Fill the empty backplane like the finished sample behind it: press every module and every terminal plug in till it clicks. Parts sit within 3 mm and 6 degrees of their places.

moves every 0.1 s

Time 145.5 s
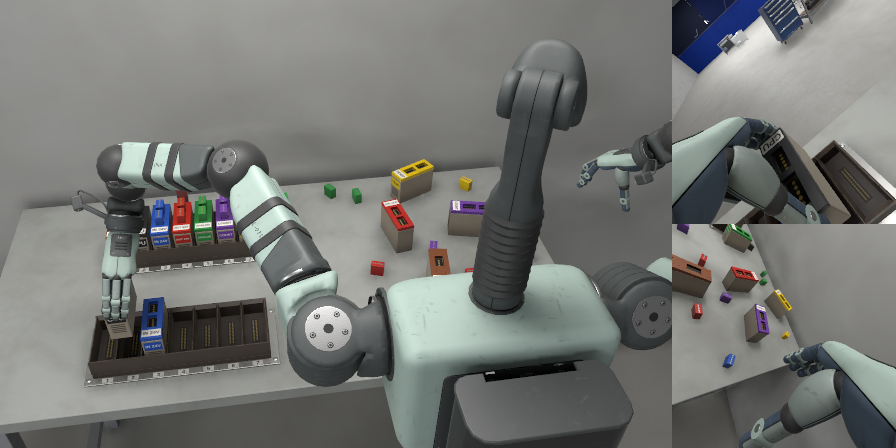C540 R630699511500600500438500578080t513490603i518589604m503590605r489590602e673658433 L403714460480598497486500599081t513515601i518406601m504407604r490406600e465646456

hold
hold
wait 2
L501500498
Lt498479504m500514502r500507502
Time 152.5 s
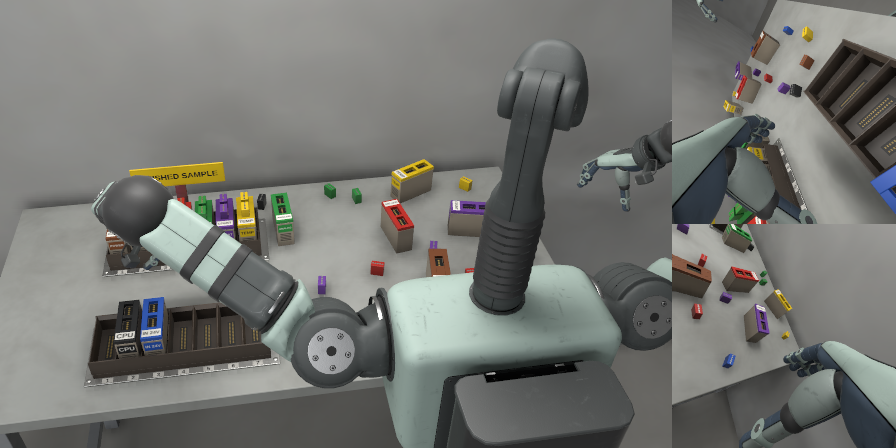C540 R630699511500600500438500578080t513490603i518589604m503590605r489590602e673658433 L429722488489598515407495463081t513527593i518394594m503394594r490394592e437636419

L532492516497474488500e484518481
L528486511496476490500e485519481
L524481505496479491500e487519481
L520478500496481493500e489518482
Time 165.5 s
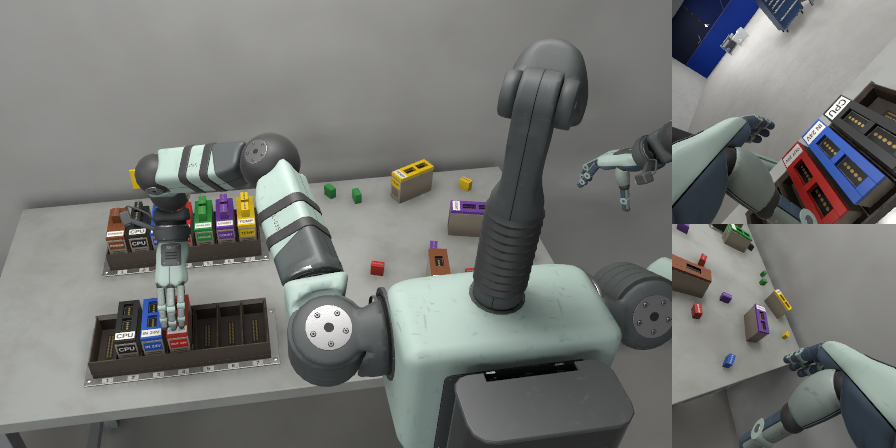C540 R630699511500600500438500578080t513490603i518589604m503590605r489590602e673658433 L425723463495600498487501599081t513527593i518394593m503394595r489393591e476646461

L500501499
L500501499
hold
hold
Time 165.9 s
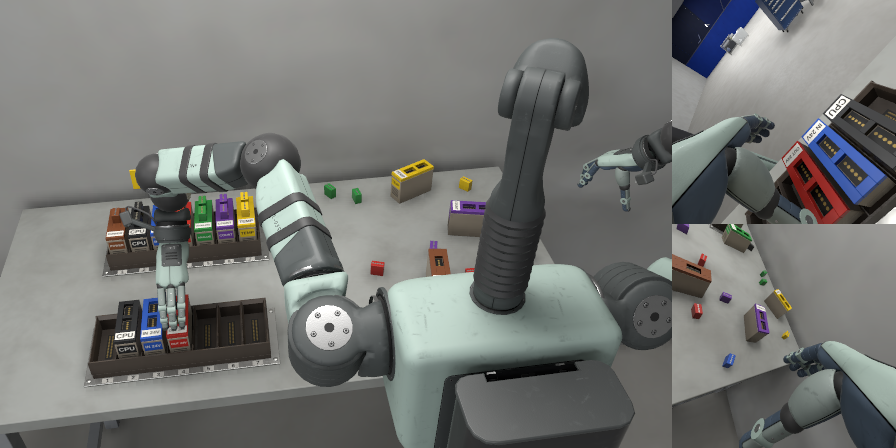C540 R630699511500600500438500579080t513490603i518589604m503590605r489590602e673658433 L426723463495600498487501599081t513527593i518394593m503394595r489393591e476646461

hold
B501498505
B505493518
B511486536
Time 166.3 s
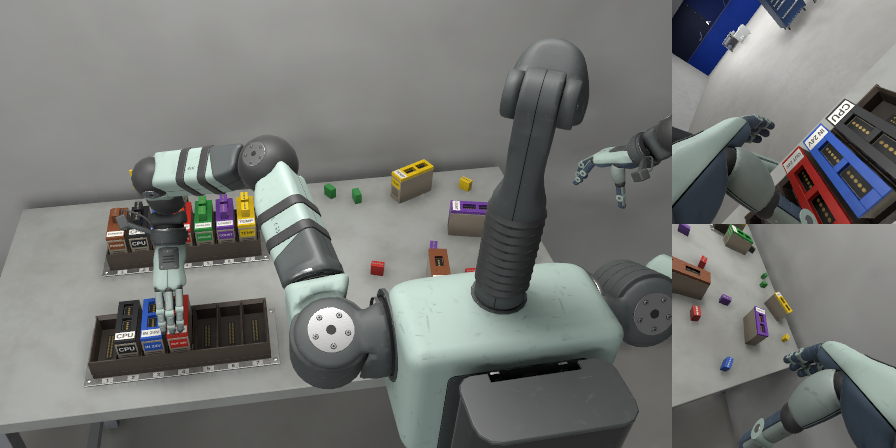C540 R628699514500600500436500576080t513490603i518589604m503590605r489590602e673658436 L424723459495600498483501599081t513527593i518394593m503394595r489393591e476646461

B517480552
B520476561
B520476562
B518479555
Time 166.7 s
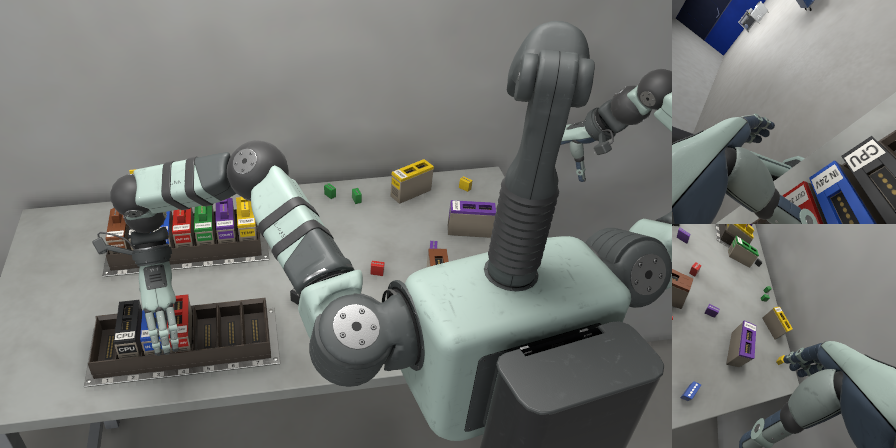C540 R613700536500600500423500564080t513490603i518589604m503590605r489590602e670657465 L422724447495600497467502594081t513527593i518394593m503394595r489393591e472646456

B514484542
L499500495501500500500 B508491525
hold
hold
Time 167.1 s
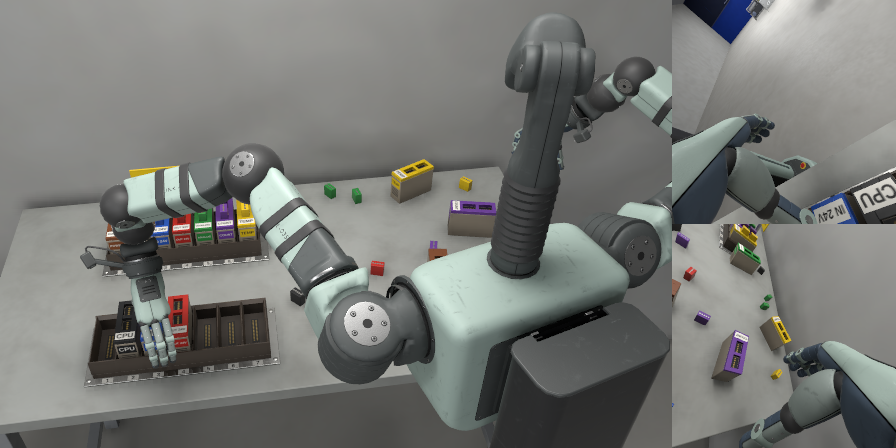C540 R606699542500600500419500559080t513490603i518589604m503590605r489590602e667658479 L421724442496600497461501592081t513527593i518394593m503394595r489393591e470646454

hold
hold
hold
hold
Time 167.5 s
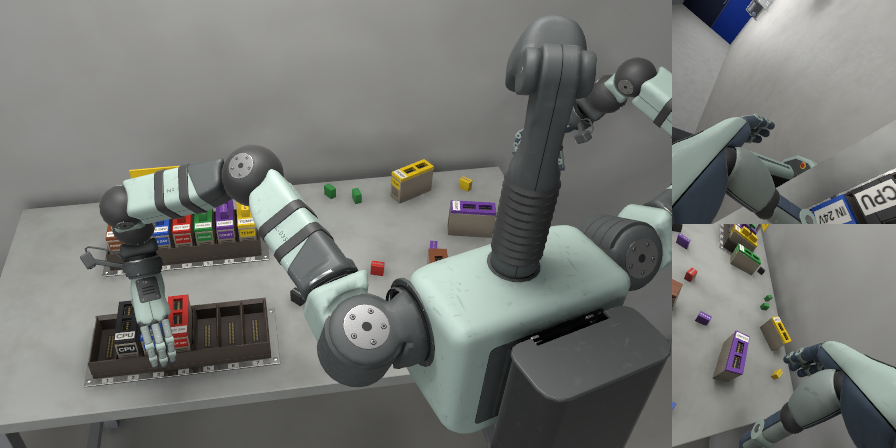C540 R606699542500600500420500559080t513490603i518589604m503590605r489590602e667658478 L421724442495600497461501592081t513527593i518394593m503394595r489393591e470646453

hold
hold
hold
hold
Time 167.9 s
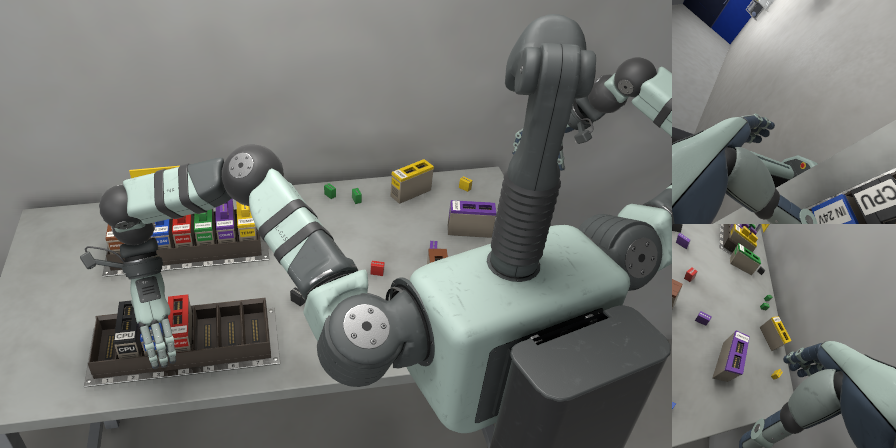C540 R606699542500600500420500559080t513490603i518589604m503590605r489590602e667658478 L421723441495600497461501592081t513527593i518394593m503394595r489393591e470646454

L506501510500491500500
L512503523500480499500
L516503534501472499500
L518502539501468500500
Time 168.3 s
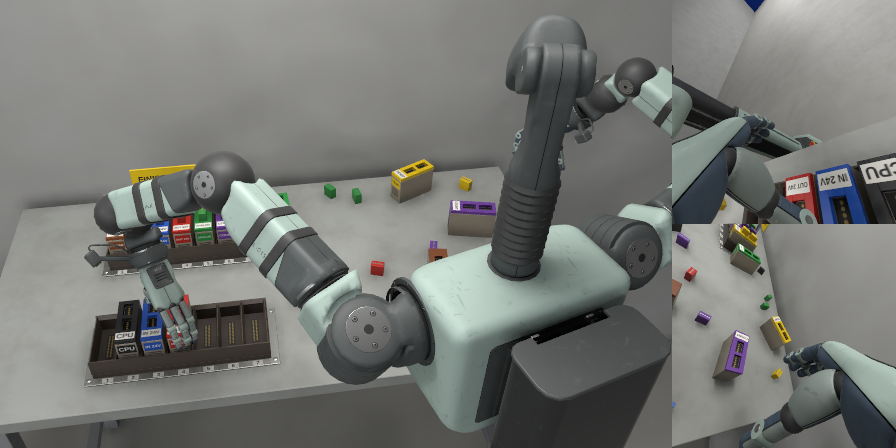C540 R606699542500600500420500559080t513490603i518589604m503590605r489590602e667658478 L426725452497600496436501576081t513527593i518394593m503394595r489393591e461643444

L521502544501464500500
L525502550501460499500
L528502554502457499500
L528503556502455500500
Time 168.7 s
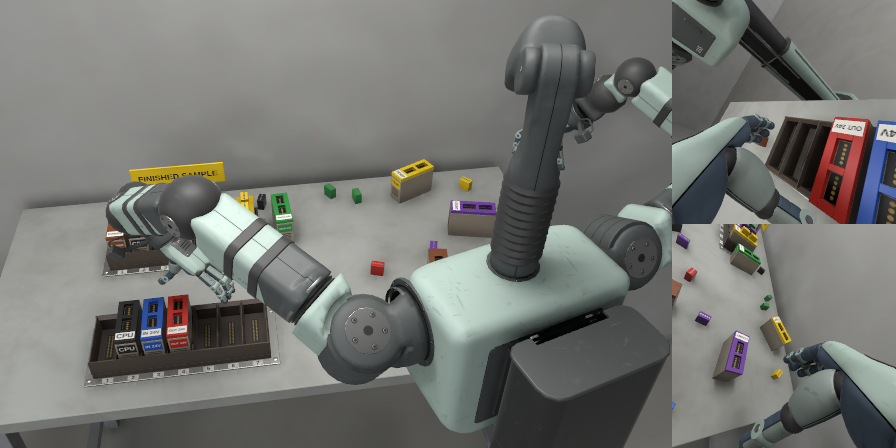C540 R606699542500600500420500559080t513490603i518589604m503590605r489590602e667658478 L436726473499600496404501528081t513527593i518394593m503394595r489393591e451646434

L528504555501455500500
L528504555502455500500
L529504555502455500500
L529504556502455500500
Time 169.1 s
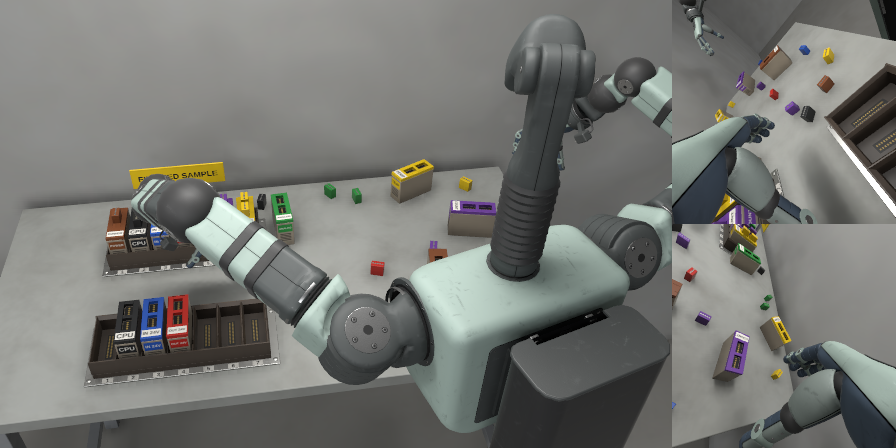C540 R606699542500600500420500559080t513490603i518589604m503590605r489590602e667658478 L447727497502600497407500464081t513527593i518394593m503394595r489393591e450647434

L529505556502456501500
L529505556501455501500
L529505555501455501500
L529505555501455501500
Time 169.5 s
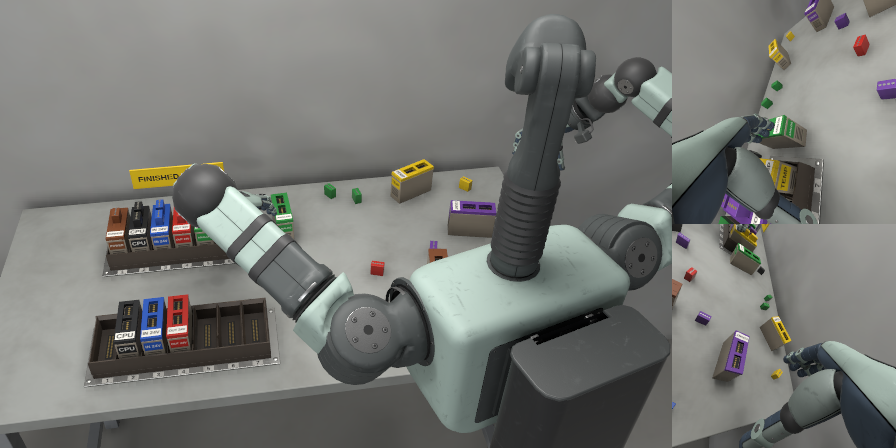C540 R606699542500600500420500559080t513490603i518589604m503590605r489590602e667658478 L458729520502600498448500415081t513527593i518394593m503394595r489393591e455645439

L528505555501456502500
L529505555501456502500
L527505551501459502500
L522504541501467502500
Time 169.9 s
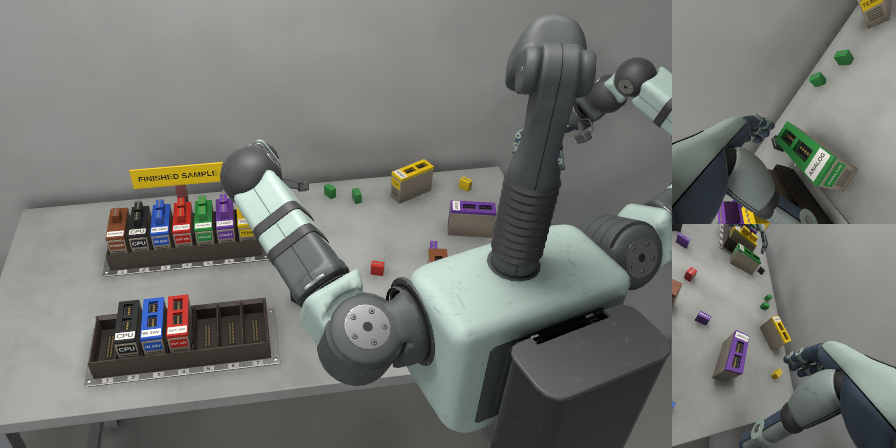C540 R606699542500600500420500559080t513490603i518589604m503590605r489590602e667658478 L469731543501600499506499400081t513527593i518394593m503394595r489393591e469647453

L515503526501478502500
L507502511501490501500
hold
hold
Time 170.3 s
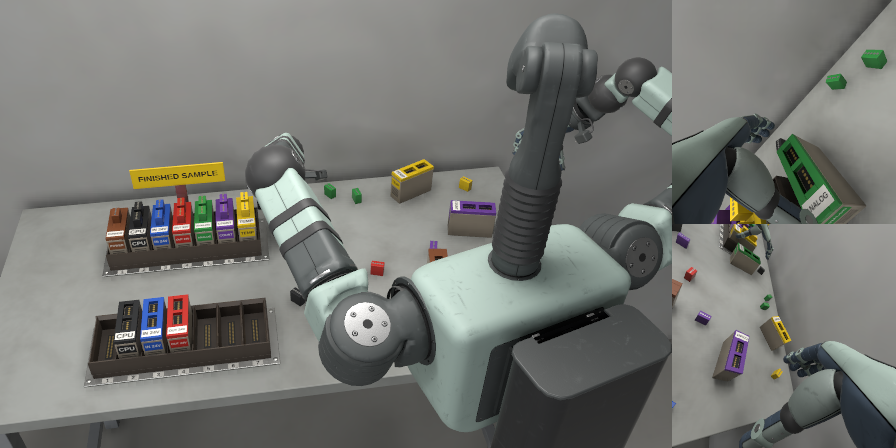C540 R606699542500600500420500559080t513490603i518589604m503590605r489590602e667658478 L472731548500600500520500402081t513527593i518394593m503394595r489393591e478650459

L500500498
L501504499t500498502i500503503m500503503r500503503
L501514501t500496503i500505504m500505504r500505504
L500520501501501501500i500506504m500506504r500506504
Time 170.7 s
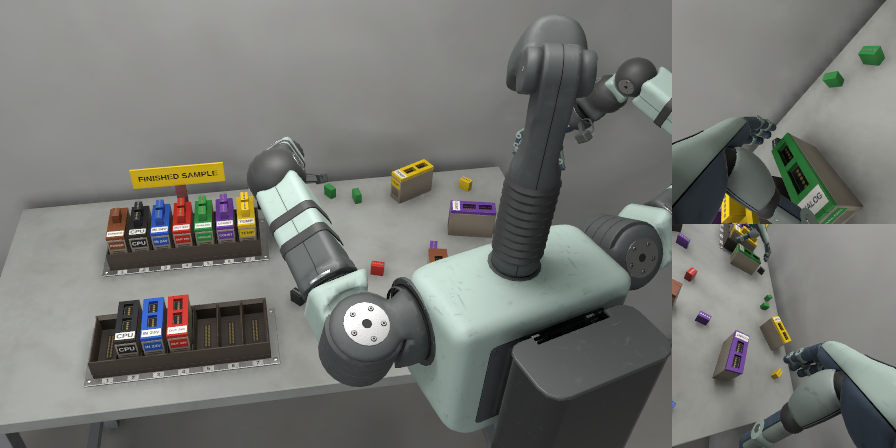C540 R606699542500600500420500559080t513490603i518589604m503590605r489590602e667658478 L472735548500600500520500402081t513524595i517398596m503397598r489397594e478652460

L499519500t500497502i500507504m500506504r500507504
L499513498i500506504m500506504r500506504
Lt499498501m500505503r500505503
Lt500498502m500506503r500505503
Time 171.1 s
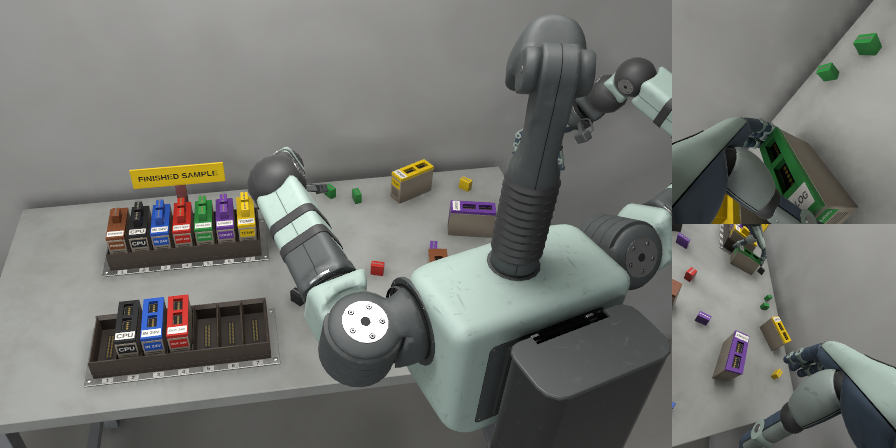C540 R606699542500600500420500559080t513490603i518589604m503590605r489590602e667658478 L472740548499600501519501402081t513521597i517402600m504404602r489404599e478656461

L500500498t500496502i500500499m500506503r500505503
Lt500496502i500499499r500505503
Lt500495502i500504502m500501500r500505502
Lt500487504i500510504m500504500r500504501
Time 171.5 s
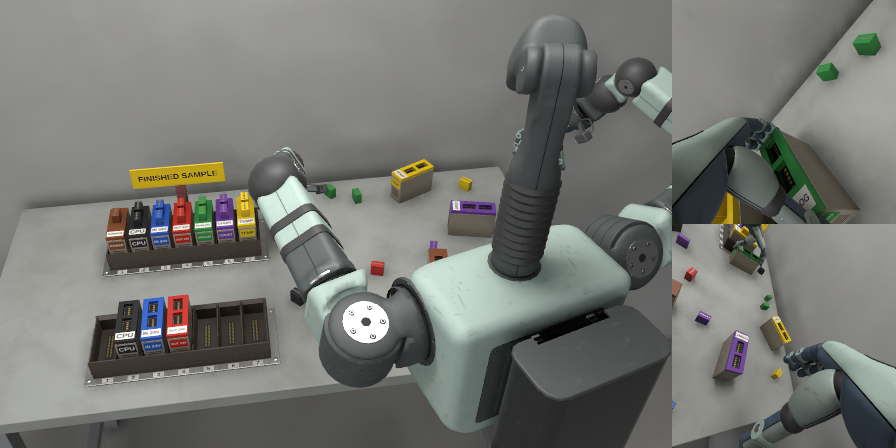C540 R606699542500600500420500559080t513490603i518589604m503590605r489590602e667658478 L472740548499600501519501402081t513518599i517404600m503407604r489407601e478656461

Lt500476506i500516506m500508501r500505501
Lt500472506i500517505m500511501r500506502
Lt499473505i500518505m500513502
Lt498472505i500518505
Lr501507502
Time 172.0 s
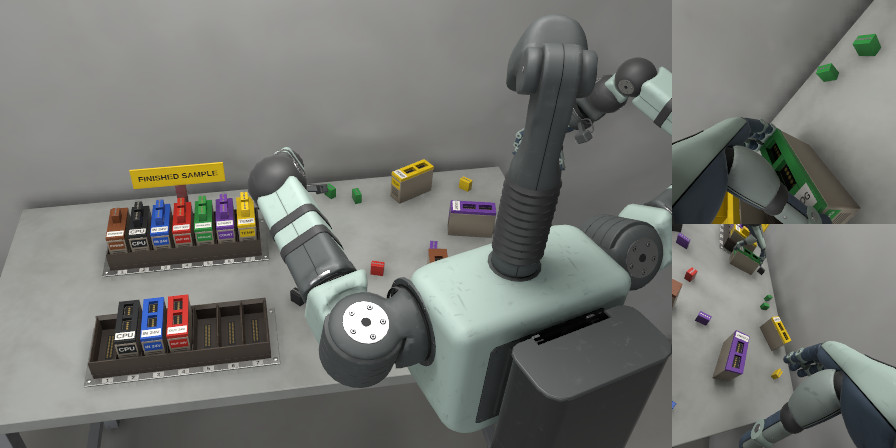C540 R606699542500600500420500559080t513490603i518589604m503590605r489590602e667658478 L472739548499600501519501402081t514515600i517406601m503408604r489408601e478656461

Lt497472505
L499495498
L499483497
L497467494500500500500
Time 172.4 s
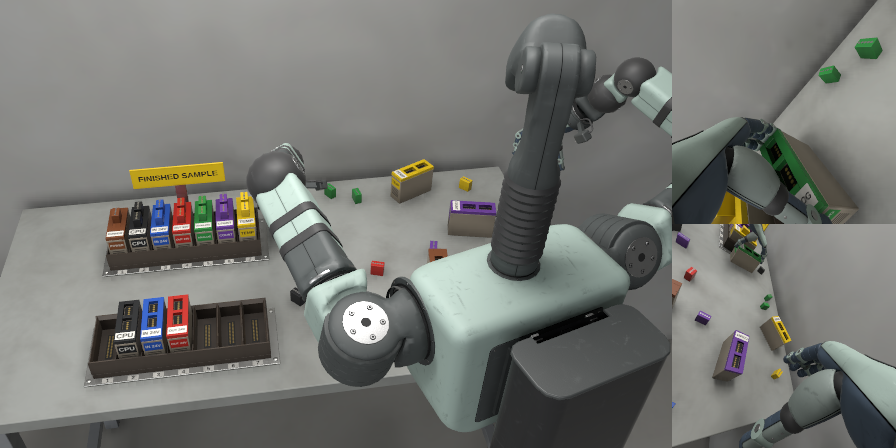C540 R606700542500600500420500559080t513490603i518589604m503590605r489590602e667658478 L472736548499600500519501402081t514515601i517406601m503407604r489407601e478654460

L496451487
L493446477t496473504m501513502
L489449467
L484458459500501500500e478464464
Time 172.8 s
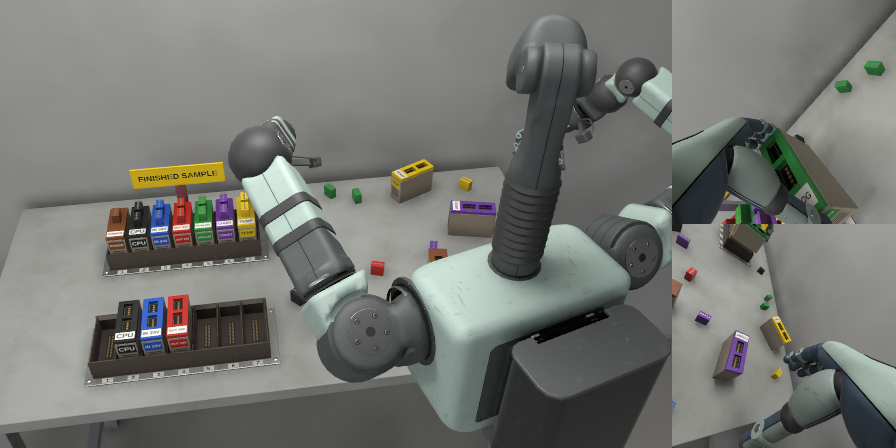C540 R606699542500600500420500559080t513490603i518589604m503590605r489590602e667658478 L468715538499600501519501402081t514515601i518405601m503407604r489407601e474637451

L481467453
L480476448
L479485444499501500500
L479490443
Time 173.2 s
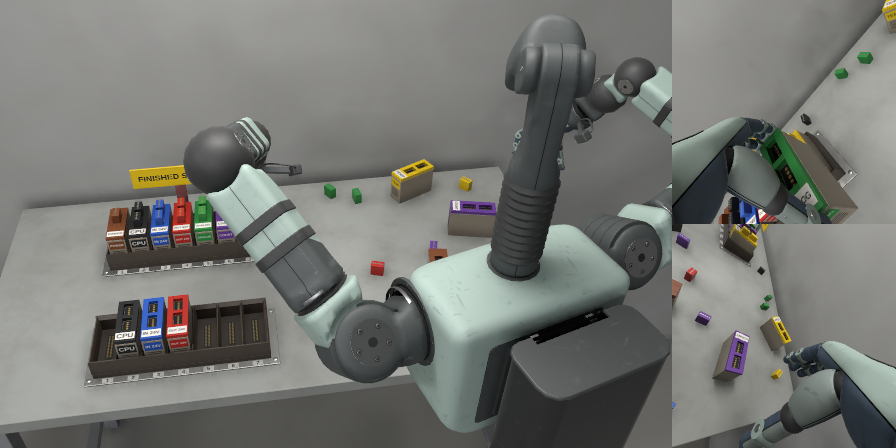C540 R606699542500600500420500559080t513490603i518589604m503590605r489590602e667658478 L460706516499600500517500402081t514515601i518405601m503407604r489407601e463625431

L479495443t495474504m501514502r501509502
L479498443500501500500
L478499442
L477500442
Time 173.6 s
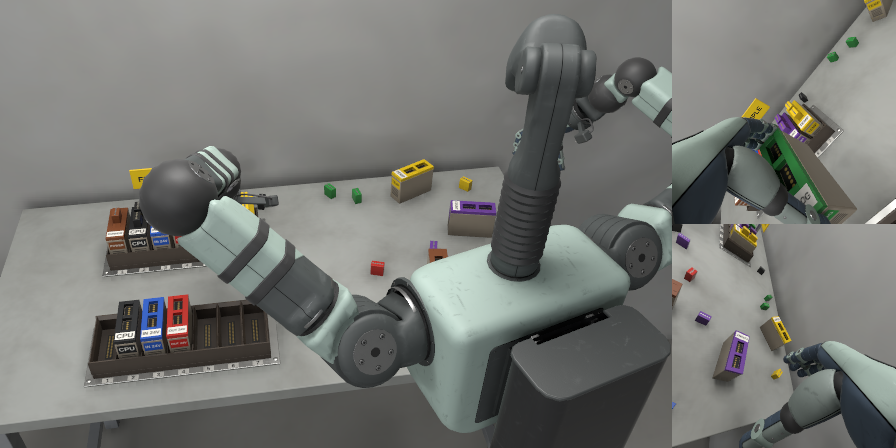C540 R606699542500600500420500559080t513490603i518589604m503590605r489590602e667658478 L451706493499600501516501401081t512515601i518405601m504407604r490407601e454622409

L478501443499501500500
L482502450
L487503464t497475504i499519505r501508502e489517462
L491505476e482531469
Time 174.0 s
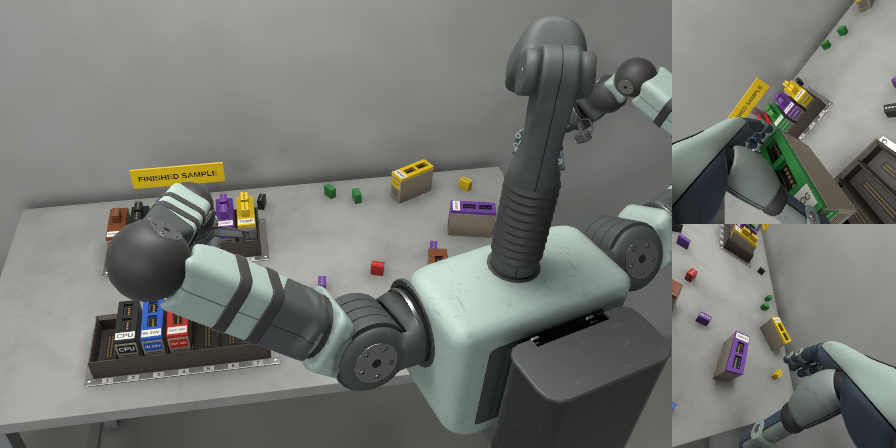C540 R606699541500600500420500559080t513490603i518589604m503590605r489590602e667658478 L444707474499600500515500401081t512515601i518406601m504407604r490407601e449627387

L494506481500501500500e473556471
L492505480e473570472
L491507478e482565478
L492513481e490553485
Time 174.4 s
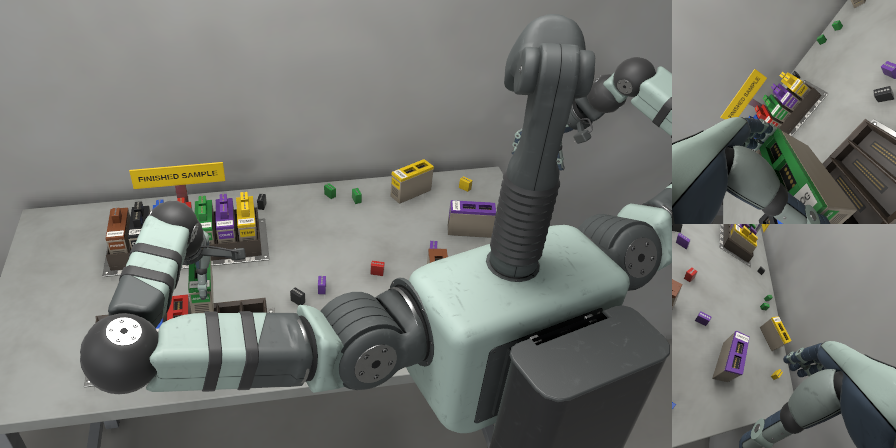C540 R606699542500600500420500559080t513490603i518589604m503590605r489590602e667658478 L441710466500600501514501401081t512515601i518405601m504407604r490407600e440653375

L496517486e495541491
L499512492
L500504497t498476504m501515502r500509503
hold
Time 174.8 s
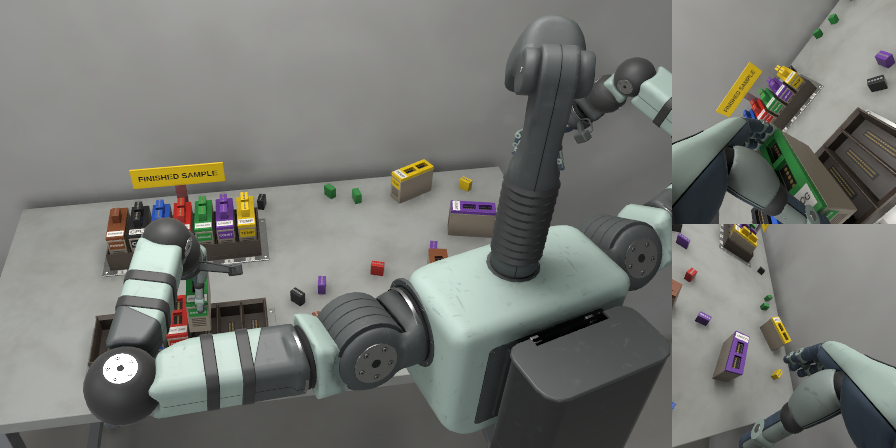C540 R606699542500600500420500559080t513490603i518589604m503590605r489590602e667658478 L440715464500600500514500401081t512515601i518406601m504407604r490407601e438665373

hold
hold
Lt497477504r501510503
L501498498
hold
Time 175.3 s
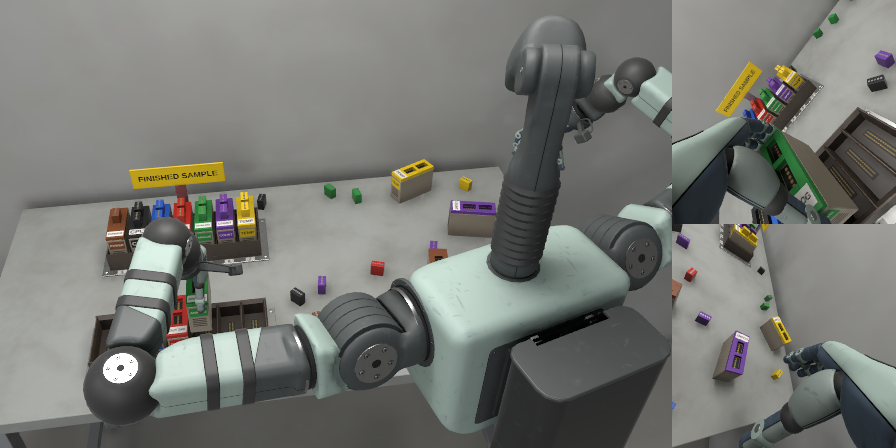C540 R606699542500600500420500559080t513490603i518589604m503590605r489590602e667658478 L440715464500600500515500401081t513515601i518406601m504407604r490407601e438664373

L501498499
hold
hold
L500499499500500499500
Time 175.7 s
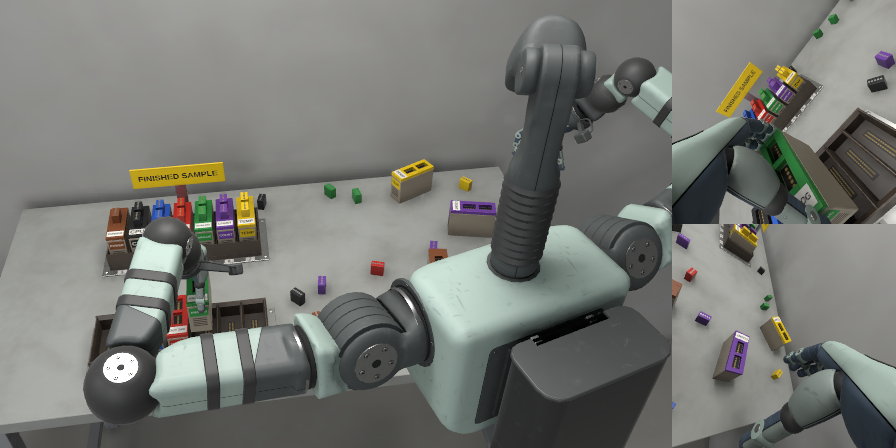C540 R606699542500600500420500559080t513490603i518589604m503590605r489590602e667658478 L440715464500600500515500401081t513515601i518406601m504407604r490407601e438664373

L499502501500501498500
L499506502500502497500
L500517501
L500526500e498511501
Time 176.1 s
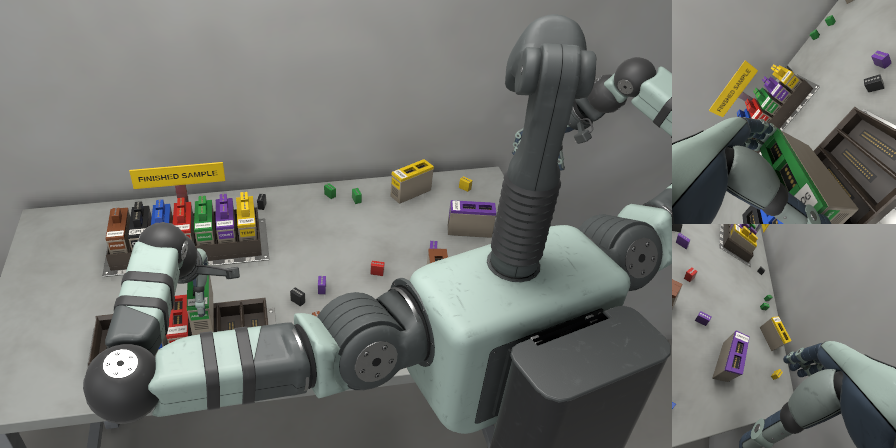C540 R606699542500600500420500559080t513490603i518589604m503590605r489590602e667658478 L440720465503600500513500401081t513515601i518406601m504407604r490407601e438664373

L500526499t497478504r500511503e498513499
L500520498
L500515499
L501513499
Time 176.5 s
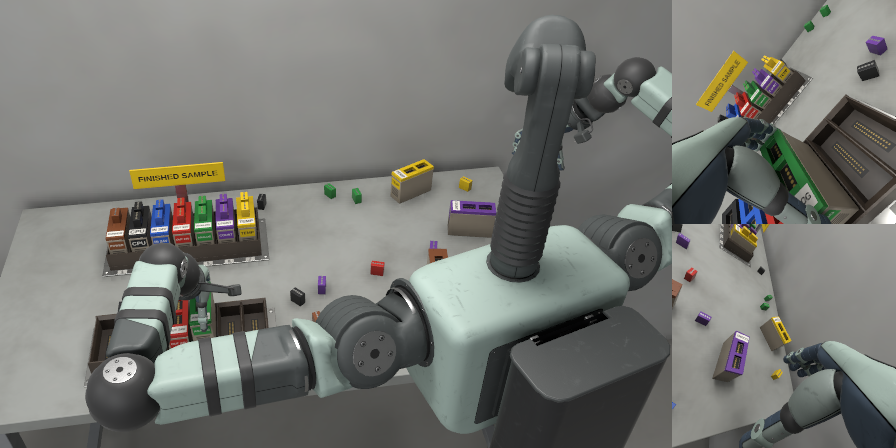C540 R606699542500600500420500559080t513490603i518589604m503590605r489590602e667658478 L440728465503600500513500401081t513516601i517406601m504407604r489407601e438668373

L501512499
L500512498
L500514498
L500516498t496479504r501511503
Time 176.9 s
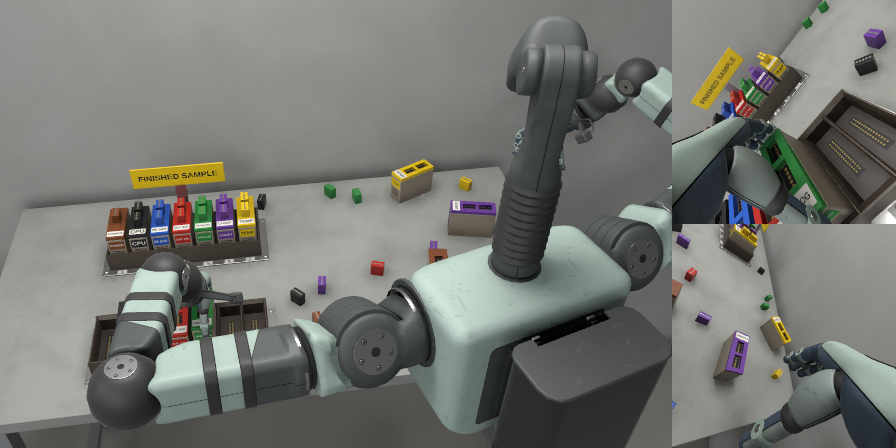C540 R606699541500600500420500559080t513490603i518589604m503590605r489590602e667658478 L440732465502600501513501401081t513516601i517406601m504408604r489408601e438668374

L500517498
L499520497
L499516497t500470504m500511501r500506502
hold
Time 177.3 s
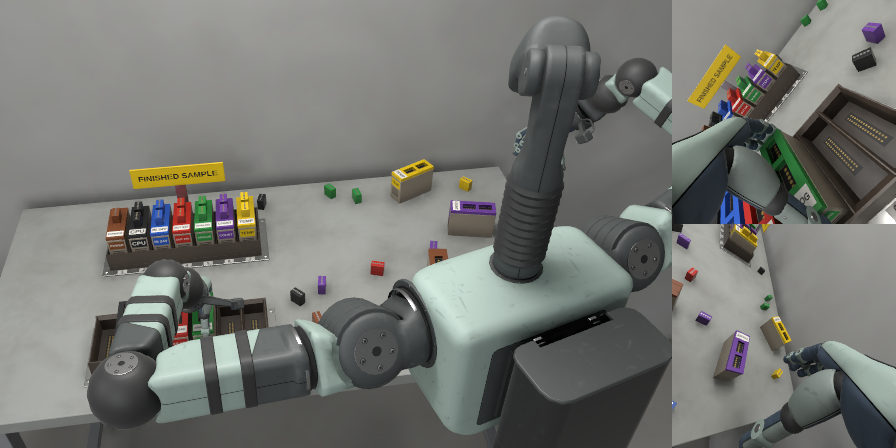C540 R606699541500600500420500559080t513490603i518589604m503590605r489590602e667657478 L440735465502600502513501401081t513516601i517406601m503408604r489407601e438668374

L500510497
hold
Lt500478504i500514504m500509501r500506502
L500505499t500493502i500505502m500503501r500502501
L500501499t500501499i500501500m500501500r500501500
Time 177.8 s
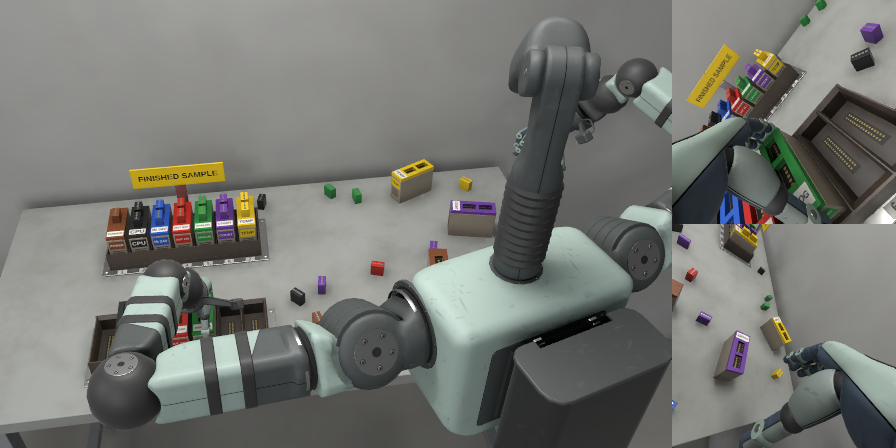C540 R606699541500600500420500559080t513490603i518589604m503590605r489590602e667657478 L440735465502600501513500401081t514515601i517404600m503405603r489405601e438668374

L500501499t500501499i500501500m501500500r500501500
L500500499t500501499i500501500m500500499r500500499
Lt499500500i500499500m500499499r500499499
Lt499502499i500497499m500497498r500496498
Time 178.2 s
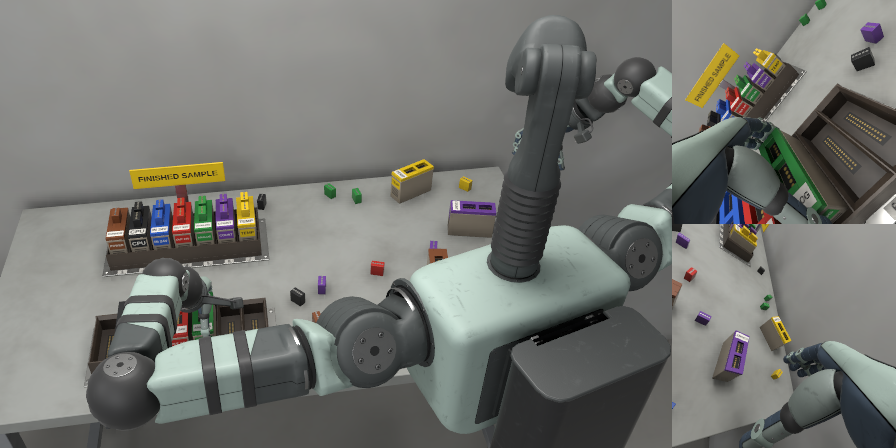C540 R606699542500600500420500559080t513490603i518589604m503590605r489590602e667658478 L440735465503600500513500401081t514517600i517402599m503405602r489405600e438669374

L501498499t501506496i500493495m500492494r500492495
L501496499t499510492i500489491m500490492r501491494
L503487500t497508494i500492494m500492494r500492493
L508477502t498504496i500497498r500495496
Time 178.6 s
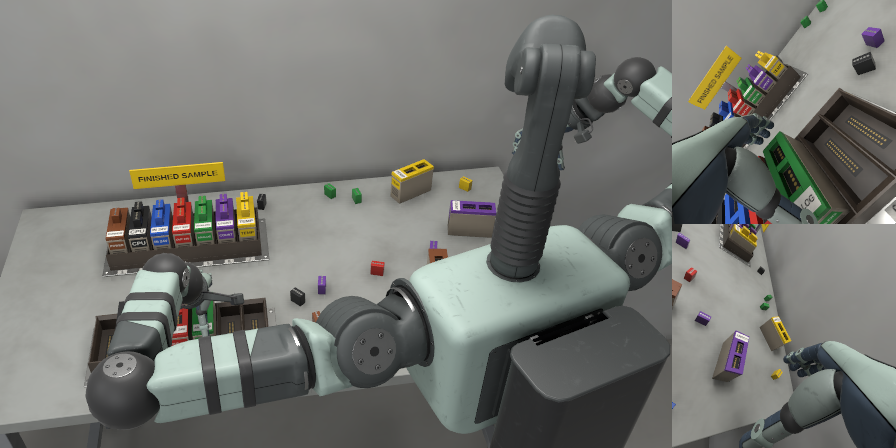C540 R606699542500600500420500559080t513490603i518589604m503590605r489590602e667658478 L441732465503600500513500401081t512527593i518393592m503395595r489395593e438668374

L522475509i500501501
L537481516500501500500t501500500
L549491522500502500500e499458540
L555499525500502500500
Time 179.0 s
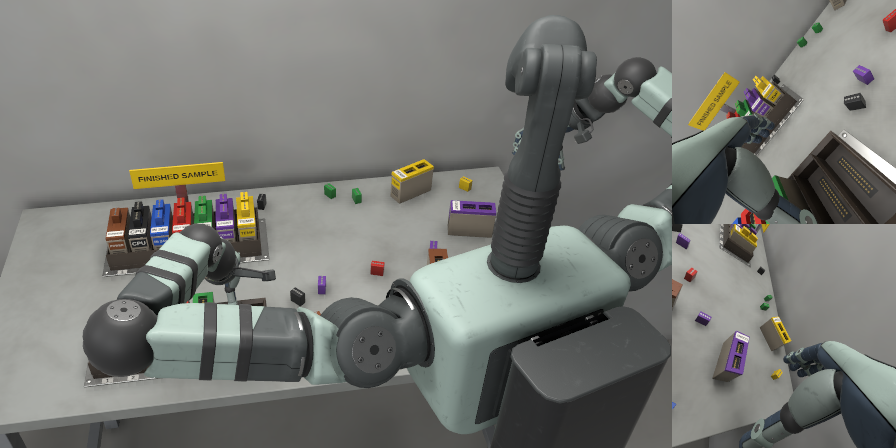C540 R606699542500600500420500559080t513490603i518589604m503590605r489590602e667658478 L457726473502600500511500401081t513527593i517394593m503394595r489393592e437655384

L558503525500503500500
L559503523
L559503521500502500500
L559503520500502500500e528478568
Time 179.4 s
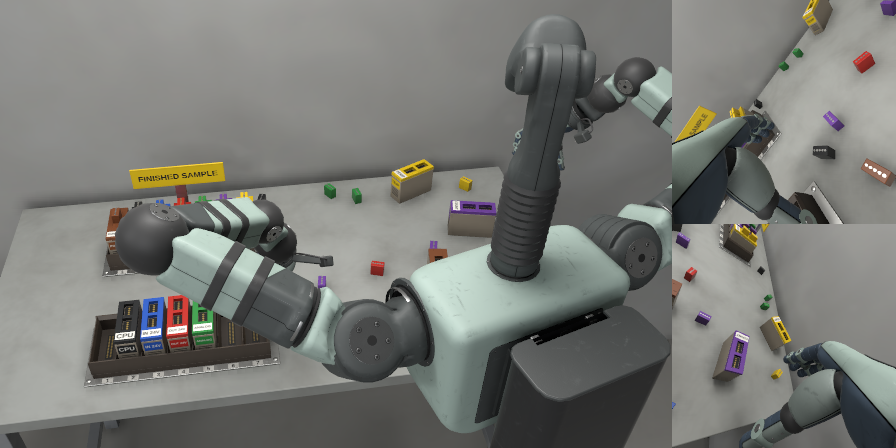C540 R606699542500600500420500559080t513490603i518589604m503590605r489590602e667658478 L481727483502600499508499400081t513527593i517394593m503394595r489393592e443640411

L559502519501503500500e534484565
L558502518e541486561
L558503516500502500500e548489557
L558503514500502501500e552491551
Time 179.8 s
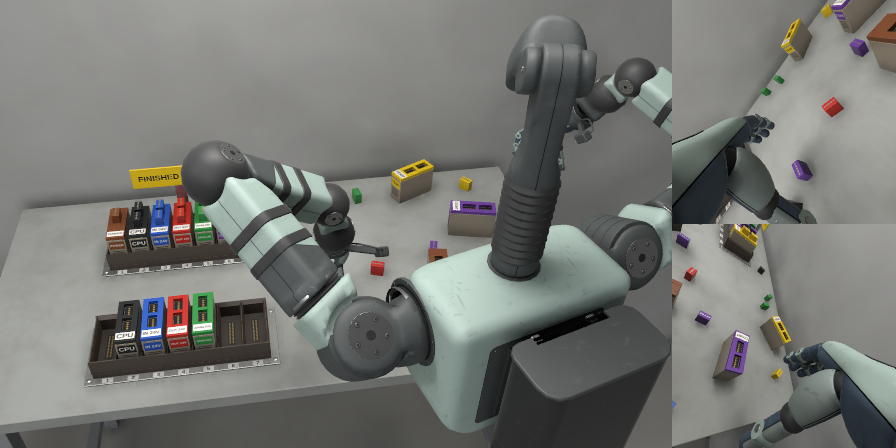C540 R606700542500600500420500559080t513490603i518589604m503590605r489590602e667658478 L506729491501600500505499400081t513527593i517394593m503394595r489393592e460634437

L558502513501502501500
L559503511501502500500
L559503509500502500500
L558503508500503500500
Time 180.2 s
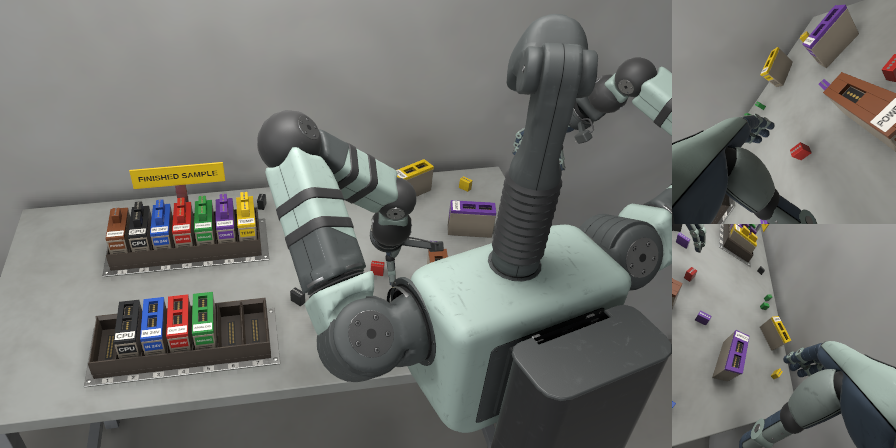C540 R606699542500600500420500559080t513490603i518589604m503590605r489590602e667658478 L531730496500600500502500400081t513527593i517394593m503394595r489393592e484632453

L558503507e553508520
L557503506500502500500e550511516
L547502505500502500500
L534501503
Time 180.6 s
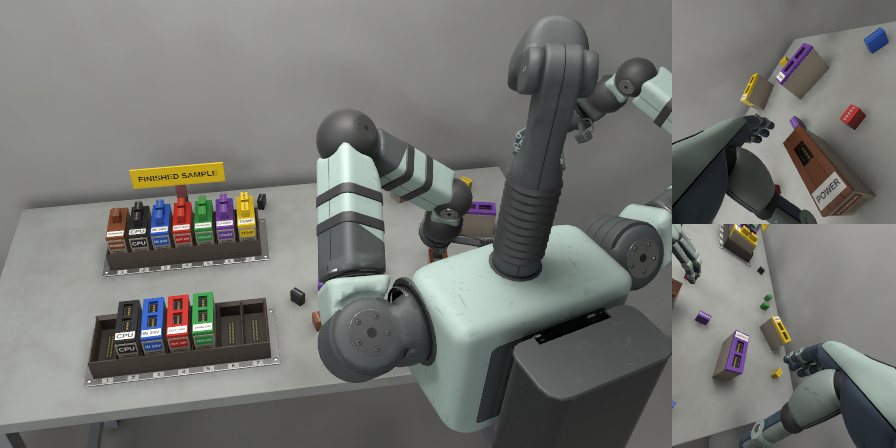C540 R606699542500600500420500559080t513490603i518589604m503590605r489590602e667658478 L552731499500600500499500400081t513527593i517394593m503394595r489393592e505635460

L517500500
L505499499
L499499499
hold
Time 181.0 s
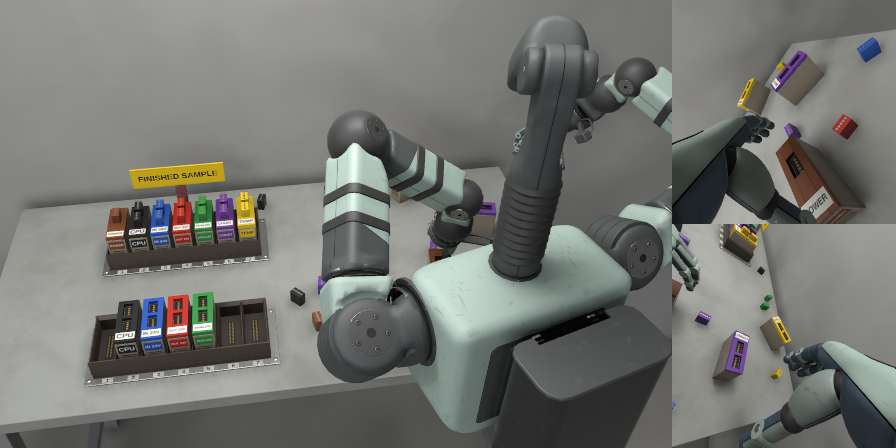C540 R606699542500600500420500559080t513490603i518589604m503590605r489590602e667657478 L555731500500600500498500400081t513527593i517394593m503394595r489393592e509636460

hold
hold
L499500499
hold
hold
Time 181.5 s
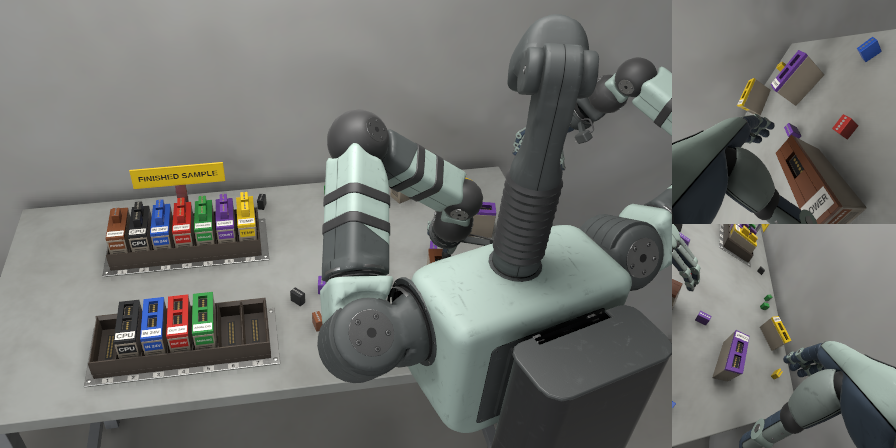C540 R606699542500600500420500559080t513490603i518589604m503590605r489590602e667658478 L555732500500600500498500400081t513527593i517394593m503394595r489393592e509636460

hold
L499509499500501501500t500497502i500504503m500503503r500504503
L499518499t500496503i500505504m500505504r500506504e500518509
L499519499t500496503i500505504m500505504r500506504e497523511
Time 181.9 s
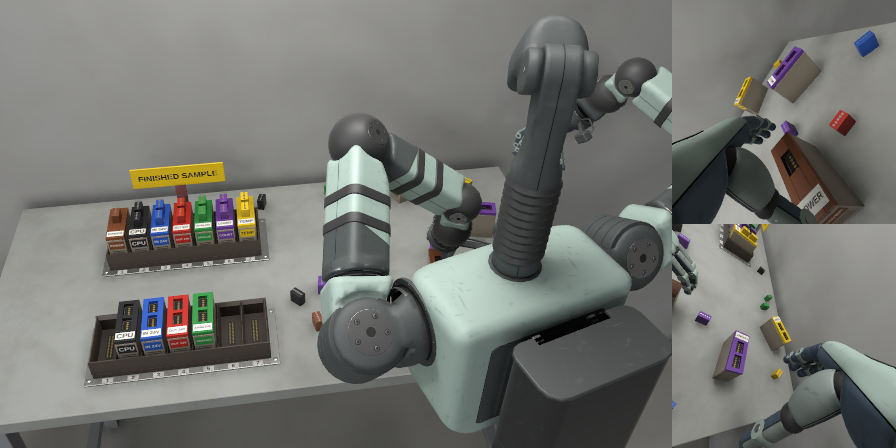C540 R606699542500600500420500559080t513490603i518589604m503590605r489590602e667658478 L555735500499600500497500400081t513525595i517397595m503397597r489397594e509639462

L498515499t500497502i500505504m500506504r500505504e496519508
L499508499i500506504m500506504r500505503e498510504
L500502498501500500500t500498501i500507504m500506503r500505503
L500499498t500497502i500503501m500506503r500506503
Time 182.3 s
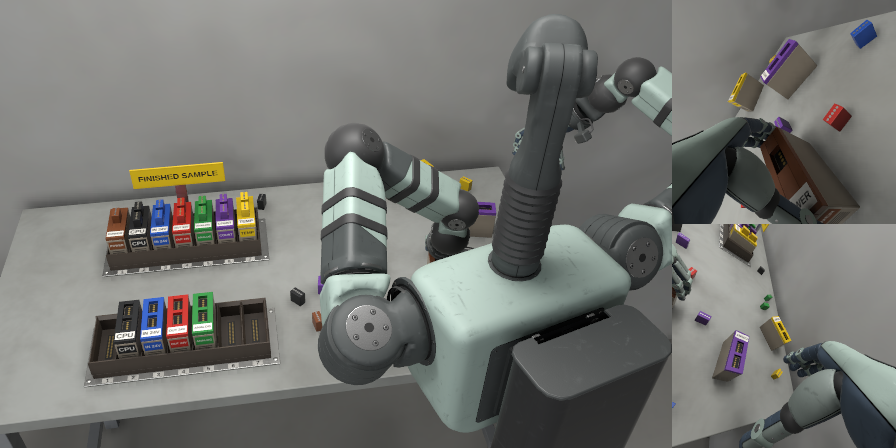C540 R606699542500600500420500559080t513490603i518589604m503590605r489590602e667658478 L555739500500600500498500400081t513521597i517403600m503404602r489403598e508644464

Lt500496502m500505503r500505503
Lt500499501m500505503r500505503
Lm500500499r500504502
Lt500490504i500506503m500503500r500502501
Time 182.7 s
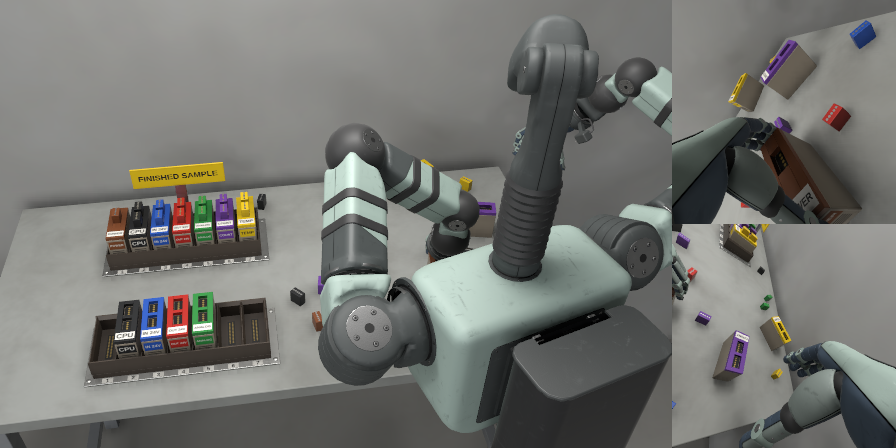C540 R606699542500600500420500559080t513490603i518589604m503590605r489590602e667658478 L555739500500600500497500400081t513520598i517404600m503408604r489408601e508644464

Lt499478506i500512504m500506500r500504501
Lt499470507i500517505m500510502r500505501
Lm500510501r501506502
Lt499472505i500518505m500513502
